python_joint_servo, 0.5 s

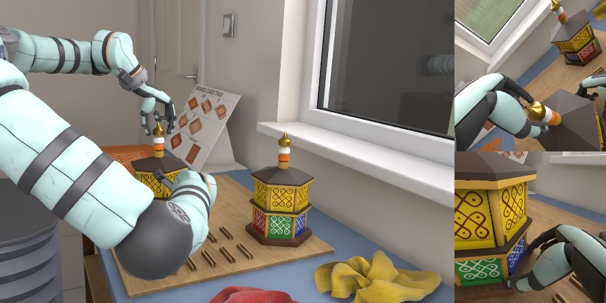R joints 50 33 -62 94 69 -36 54, 447 61 32, -32 59 -74, 87 49 2, 33, tips 17 8 105, 14 71 105, 5 36 61. L joints 80 56 -61 138 100 -130 146, 417 120 229, 0 0 -100, -99 -12 0, 23, tips 13 -15 104, 12 -64 106, 5 -37 62. Torso joints 214. Base. Camera 172 -770 415, 41 88 -25, 91 -42 3
right.servo_j([0.867, 0.571, -1.080, 1.640, 1.202, -0.629, 0.935])
right.gripper.move(0.033)
right.move_thumb(0.017, 0.008, 0.105)
right.move_index(0.014, 0.071, 0.105)
right.move_middle(0.005, 0.036, 0.061)
left.servo_j([1.390, 0.980, -1.057, 2.408, 1.750, -2.264, 2.541])
left.gripper.move(0.023)
left.move_thumb(0.013, -0.015, 0.104)
left.move_index(0.012, -0.064, 0.106)
left.move_middle(0.005, -0.037, 0.062)
torso.move(0.214)
base.move(0.000, 0.000, 0.000)

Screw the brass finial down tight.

right.servo_j([0.867, 0.566, -1.085, 1.629, 1.202, -0.631, 0.931])
right.gripper.move(0.035)
right.move_thumb(0.013, 0.008, 0.105)
right.move_index(0.012, 0.071, 0.105)
left.servo_j([1.392, 0.979, -1.057, 2.409, 1.753, -2.263, 2.544])
left.gripper.move(0.000)
left.move_thumb(0.013, -0.024, 0.105)
left.move_index(0.012, -0.054, 0.106)
